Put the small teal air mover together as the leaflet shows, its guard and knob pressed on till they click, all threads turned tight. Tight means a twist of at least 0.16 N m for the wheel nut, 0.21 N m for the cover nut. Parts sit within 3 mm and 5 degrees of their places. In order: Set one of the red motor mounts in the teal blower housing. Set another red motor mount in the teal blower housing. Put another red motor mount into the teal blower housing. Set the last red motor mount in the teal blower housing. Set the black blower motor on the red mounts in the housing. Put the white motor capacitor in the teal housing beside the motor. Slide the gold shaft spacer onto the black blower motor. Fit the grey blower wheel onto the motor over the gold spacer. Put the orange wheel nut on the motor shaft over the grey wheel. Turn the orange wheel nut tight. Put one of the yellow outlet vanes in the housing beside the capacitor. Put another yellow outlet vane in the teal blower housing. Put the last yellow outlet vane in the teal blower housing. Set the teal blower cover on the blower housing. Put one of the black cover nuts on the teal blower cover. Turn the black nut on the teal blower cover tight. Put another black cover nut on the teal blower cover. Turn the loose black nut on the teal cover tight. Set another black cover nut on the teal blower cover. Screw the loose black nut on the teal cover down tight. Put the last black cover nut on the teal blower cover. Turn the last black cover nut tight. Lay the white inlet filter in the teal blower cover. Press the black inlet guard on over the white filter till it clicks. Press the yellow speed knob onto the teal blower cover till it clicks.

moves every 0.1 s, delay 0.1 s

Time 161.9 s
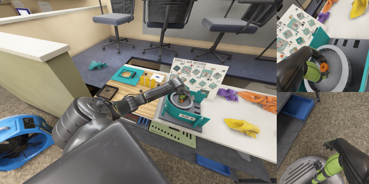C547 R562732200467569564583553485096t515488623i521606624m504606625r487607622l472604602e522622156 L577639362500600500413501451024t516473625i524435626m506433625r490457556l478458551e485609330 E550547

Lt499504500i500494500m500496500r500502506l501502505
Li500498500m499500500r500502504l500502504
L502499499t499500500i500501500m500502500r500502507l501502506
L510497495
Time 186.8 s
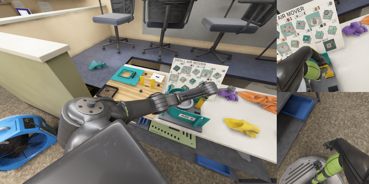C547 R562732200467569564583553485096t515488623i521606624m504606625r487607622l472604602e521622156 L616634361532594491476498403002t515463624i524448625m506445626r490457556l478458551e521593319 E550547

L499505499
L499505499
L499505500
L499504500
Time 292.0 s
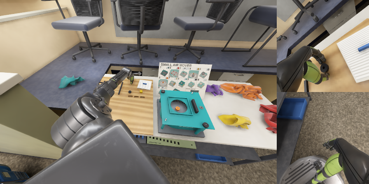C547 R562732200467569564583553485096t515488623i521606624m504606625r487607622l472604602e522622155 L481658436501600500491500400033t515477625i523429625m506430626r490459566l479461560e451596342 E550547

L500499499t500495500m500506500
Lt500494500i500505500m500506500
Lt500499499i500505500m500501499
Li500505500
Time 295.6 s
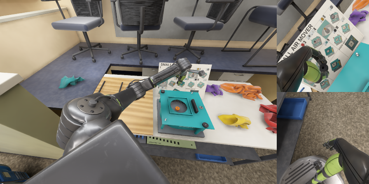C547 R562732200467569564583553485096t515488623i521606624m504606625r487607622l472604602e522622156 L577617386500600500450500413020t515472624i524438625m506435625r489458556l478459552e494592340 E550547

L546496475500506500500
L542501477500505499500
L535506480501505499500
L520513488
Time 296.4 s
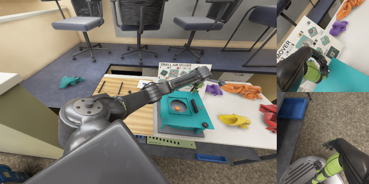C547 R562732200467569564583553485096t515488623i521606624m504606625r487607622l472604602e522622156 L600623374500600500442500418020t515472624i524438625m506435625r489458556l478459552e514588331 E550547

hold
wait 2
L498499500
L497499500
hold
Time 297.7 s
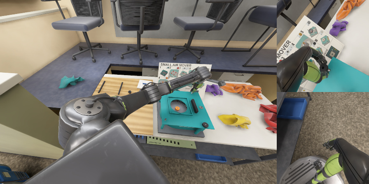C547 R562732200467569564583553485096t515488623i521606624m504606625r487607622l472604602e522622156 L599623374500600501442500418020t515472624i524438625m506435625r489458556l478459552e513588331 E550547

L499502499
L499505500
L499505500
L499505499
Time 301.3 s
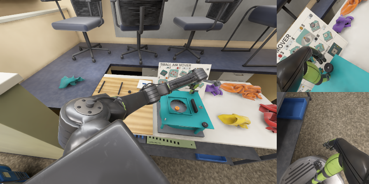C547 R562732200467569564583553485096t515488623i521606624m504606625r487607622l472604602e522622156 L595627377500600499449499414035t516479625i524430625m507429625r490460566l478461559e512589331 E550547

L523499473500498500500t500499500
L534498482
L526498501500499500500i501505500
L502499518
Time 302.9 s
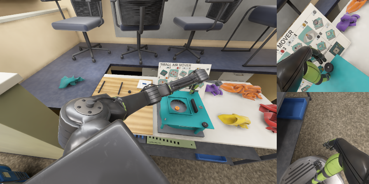C547 R562732200467569564583553485096t515488623i521606624m504606625r487607622l472604602e522622155 L594628377500600499457500410035t515479625i524430626m507429626r490460566l478461559e513590330 E550547

L525499475500498500500t500499500
L536498485
L525499503500499500500i500504499
L500499518500499500500m500503499
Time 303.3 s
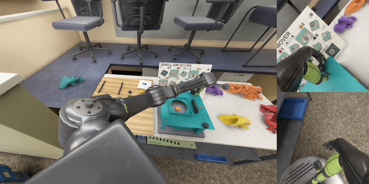C547 R562732200467570564583553485096t515488623i521606624m504606625r487607622l472604602e522622155 L602628370500600499460499408035t515477624i524429626m507426626r490460566l478461559e519588326 E550547

L475498522500498500500
L467499511
L472500494500498500500
L496500480t497496499
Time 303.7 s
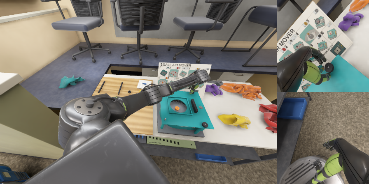C547 R562732200467569564583553485096t515488623i521606624m504606625r487607622l472604602e522622156 L594628377500600500462500407034t516479625i524430625m507429625r490460566l478461559e514589330 E550547

L526499477500499500500t499499500
L537498487500499500500
L525498504500499500500
L499498518500498500500
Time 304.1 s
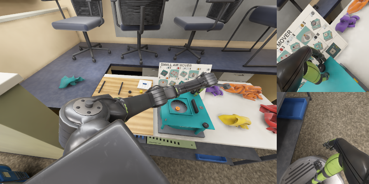C547 R562732200467569564583553485096t515488623i521606624m504606625r487607622l472604602e522622156 L603628371500600499464499407034t514477625i524429625m506428626r490460566l478461559e519588325 E550547

L474498521500498500500
L466500509
L472501493501498500500e474522510
L498500480t498497499
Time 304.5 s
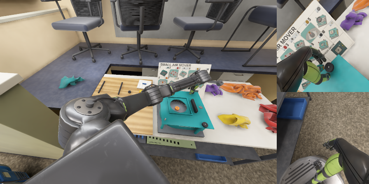C547 R562732200467569564583553485096t515488623i521606624m504606625r487607622l472604602e522622156 L594628377500600500466500406034t515479625i524429625m507429625r490460566l478461559e515589329 E550547

L528499478500498500500
L537498489
L524498506500499500500t501500500
L498498518500499500500
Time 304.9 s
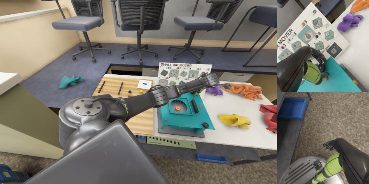C547 R562732200467569564583553485096t515488623i521606624m504606625r487607622l472604602e522622155 L603628371500600500469500405033t515477624i524429625m506428626r490460566l478461559e521587325 E550547

L473498519500498500500
L466500507
L472500492500498500500t495497500
L499499481
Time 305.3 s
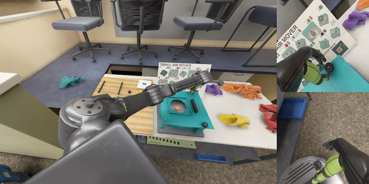C547 R561732200467569564583553485096t515488623i521606624m504606625r487607622l472604602e521622156 L595628377499600500471500404036t517480625i524429625m507429625r490460566l478461559e516589328 E550547

L529499480500498500500t499499500
L537499484
L523498488
hold
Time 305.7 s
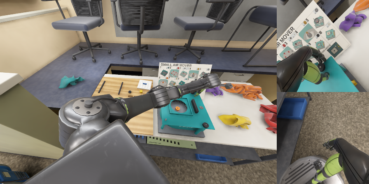C547 R562732200467569564583553485096t515488623i521606624m504606625r487607622l472604602e522622155 L603628370499600500474499404034t515477625i524429625m506426626r490460566l478461559e522586323 E550547

L499498499
hold
hold
hold
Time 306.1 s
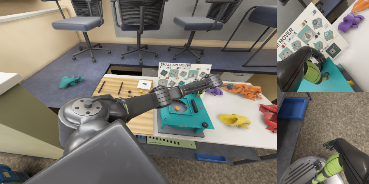C547 R562732200467569564583553485096t515488623i521606624m504606625r487607622l472604602e522622156 L603628369500600500473500404033t515477625i524429625m507429625r490460566l478461559e524585322 E550547

L498500512
L495500523
L481500522
L468500513
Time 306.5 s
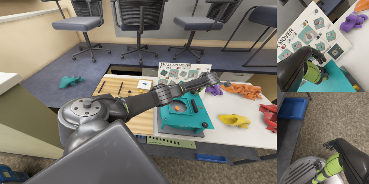C547 R562732200467569564583554485096t515488623i521606624m504606625r487607622l472604602e521622156 L602628375500600500473499404033t515477625i524429625m507429625r490460566l478461559e524583323 E550547

L468500498500500500500e468525516
L482499485
L513499478
L536500484
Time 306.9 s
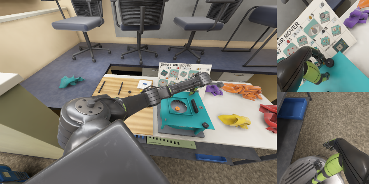C547 R562732200467569564583553485096t515488623i521606624m504606625r487607622l472604602e522622155 L594629373500600500473500404033t515477625i524429625m507429625r490460566l478461559e514592328 E550547

L533499498
L513498513
L484498520
L466498514
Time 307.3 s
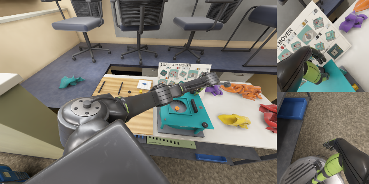C547 R561732200467569564583554485096t515488623i521606624m504606625r487607622l472604602e521622156 L602629375499600499473499404033t515477625i524429625m507429625r490460566l478461559e523583324 E550547

L467501498
L483500485t496496499
L515499478
L535499483t500494500i500505500m500505500
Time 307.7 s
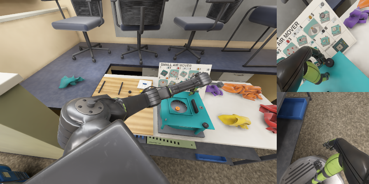C547 R562732200467570564583553485096t515488623i521606624m504606625r487607622l472604602e522622155 L594629373500600500473500404033t515477624i524429625m507429625r490460566l478461559e514592328 E550547

L524499495t500496500i500501500
L500499506t500496500i500500499m501502499
L489499509t500496500i500495500
Lt500496500
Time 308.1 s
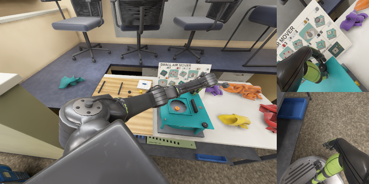C547 R561732200467569564583554485096t515488623i521606624m504606625r487607622l472604602e521622156 L599629373499600500473499404029t515473624i524429625m507430626r490460566l478461559e520587325 E550547

Lt501495499i500503500m499504499
L499499501t502482494i499511498m499510497r500499498l501500498
Lt503471488i498517496m499516495r500500497
Lt503468486i498515496m500515494l501499497
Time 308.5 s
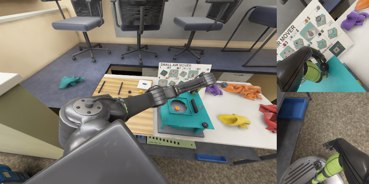C547 R562732200467569564583553485096t515488623i521606624m504606625r487607622l472604602e522622156 L598629373500600499473499404023t516470624i523433625m506433624r490460565l479461558e519588326 E550547

Lt503468486i498513496m500516494r500500497
Lr500500497l501500498
L499498501501501500500l500500498
L499498501501506500500m499516494r500500497l500500498
L499498501500513500500
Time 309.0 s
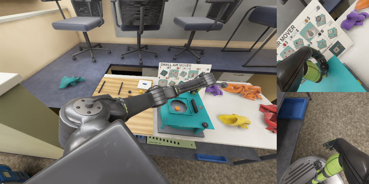C547 R562732200467569564583553485096t515488623i521606624m504606625r487607622l472604602e522622156 L598629373500600499473499404021t515469624i523433624m506433624r490460561l479460556e519588326 E550547

L499498501500516500500t503468486r500499497l500499498
L499499501500517499500
L500499500500517499500e488503510
L500499500500517500500t498469486r500499499l500499498
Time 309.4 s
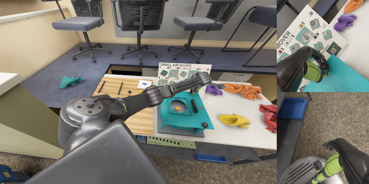C547 R562732200467569564583553485096t515488623i521606624m504606625r487607622l472604602e522622156 L598629373499600500456500410020t518469624i523433624m505435624r490460558l478460553e515591328 E550547

L501498499500517500500
L501499499500516499500
L500499499500512499500t494470486i499513496r499499499
L500498500500508500500
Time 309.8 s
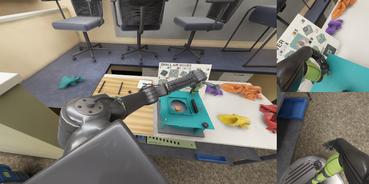C547 R562732200467569564583553485096t515488623i521606624m504606625r487607622l472604602e522622156 L598629373499600500436500423019t521468624i523434624m505435625r490459557l478458551e510591331 E550547

L500498500500507500500t492470487r499499499
L500498499500506500500
L500499499500506500500
L500499500500506500500t491471486r500499500
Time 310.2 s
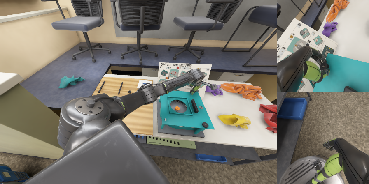C547 R562732200467569564583553485096t515488623i521606624m504606625r487607622l472604602e522622156 L598629373499600500427500432018t521468623i523434624m505435625r490458556l478458551e509591332 E550547

L500499500500506499500
L500499500500506499500t490471486m501515493
L500499500500506500500
L500499500500506500500t489471486
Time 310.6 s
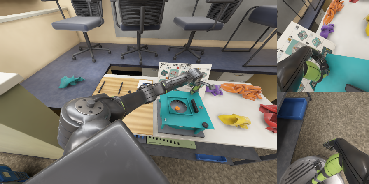C547 R562732200467569564583553485096t515488623i521606624m504606625r487607622l472604602e522622156 L598629373500600500421500438018t521468623i523435624m504435625r490457556l478458551e508591333 E550547

L499499500500506500500
L499499500500506500500t489471486i500511497
L499499500500506500500
L499499500500506500500
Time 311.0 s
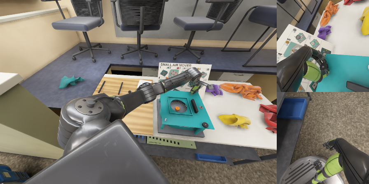C547 R562732200467569564583553485096t515488623i521606624m504606625r487607622l472604602e522622156 L598629373500600500417500445018t520468623i523435624m505435625r490457556l478458551e508591334 E550547

L499499500500507500500t488471486i499510497
L499499501500507500500
L499499501499506500500
L499499500500500500500
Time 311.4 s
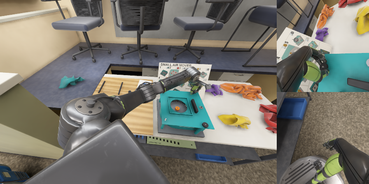C547 R562732200467569564583553485096t515488623i521606624m504606625r487607622l472604602e522622156 L598629373500600500412500452018t519468623i524436624m505434625r490457556l478458551e508590334 E550547

hold
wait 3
Lt491473488i498508498m501517493
L499499501t494487496i499504499m501508497
Lt500501500i500499500m499500500
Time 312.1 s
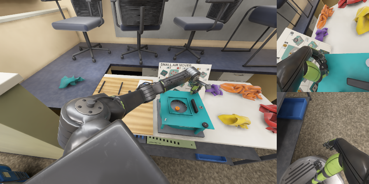C547 R562732200467569564583553485096t515488623i521606624m504606625r487607622l472604602e522622156 L598629373500600500412500452018t518467623i524436624m505434625r490457556l478458551e507591334 E550547

Lt500502500i501498500m499498500
Lt499504500i501496500m500495500
Lt497510500i500491500m501492500r500501502l500501502
Lt496511500i499493501r500502504l500501503
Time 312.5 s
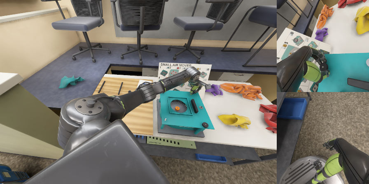C547 R562732200467569564583553485096t515488623i521606624m504606625r487607622l472604602e522622156 L598629373500600500412500452023t519471624i525434624m504431625r490457556l478458551e507590334 E550547

Lt497508500i499496501m501498500r500502507l501502506
Lt498503501
L499494499m501501500l500500503
L499486499t499501500i500498500m501499500r500500502l500500502
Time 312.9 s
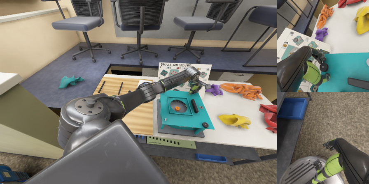C547 R562732200467569564583553485096t515488623i521606624m504606625r487607622l472604602e522622156 L598629373500600500412500452039t516481624i524427625m506426625r490459563l479461557e507590334 E550547

L491480502t500502500i500497500m501497500r500500502l500500502
L478479505l501501502
L466484508500501500500r500500502
L457490510499502500500t500501500r500501501
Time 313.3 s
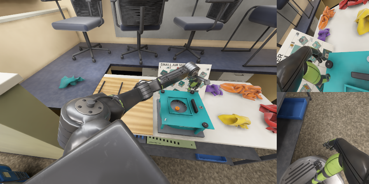C547 R562732200467569564583554485096t515488623i521606624m504606625r487607622l472604602e522622156 L594622374500600501412500452043t515482624i524425625m507424625r490459565l478461559e504590337 E550547

L453493511499502500500
L452494511
L454494510500501500500
L457495509499502500500
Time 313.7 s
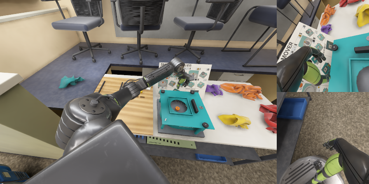C547 R562732200467569564583553485096t515488623i521606624m504606625r487607622l472604602e522622155 L576618378500600501411501454044t515483624i524424625m507424625r490460566l479461559e487594342 E550547

L465495508
L473496506
L484498503
L494499501
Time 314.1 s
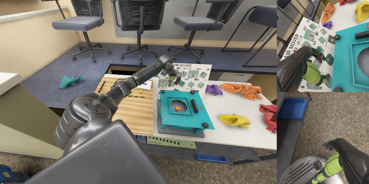C547 R562732200467569564583553485096t515488623i521606624m504606625r487607622l472604602e522622155 L559616382501600500410501456044t515483624i524424625m507424625r490460566l479461559e474594344 E550547

hold
hold
L500499499
hold
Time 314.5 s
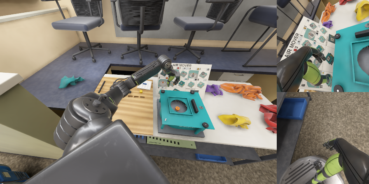C547 R562732200467569564583553485096t515488623i521606624m504606625r487607622l472604602e522622155 L559616382500600500410500456044t515483624i524424625m507424625r490460566l479461559e472594345 E550547

B499501499
B492507494
B481518485
B471528475
B465534470
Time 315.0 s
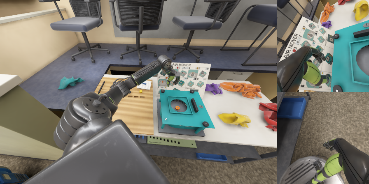C547 R560732200467569564583554485096t515488623i521606624m504606625r487607622l472604602e519622156 L558617382499600500410499456044t515483624i524424625m507424625r490460566l479461559e469594345 E550547

B464535470
B468530474
B478520482
B491509492
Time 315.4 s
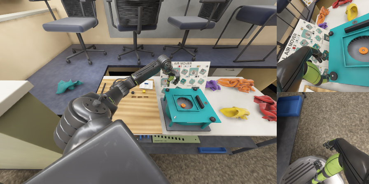C547 R563731200468570564583553485096t515488623i521606624m504606625r487607622l472604602e524622156 L559616382501600500410501456044t515483624i524424625m507424625r490460566l479461559e474594345 E550547

hold
hold
hold
hold
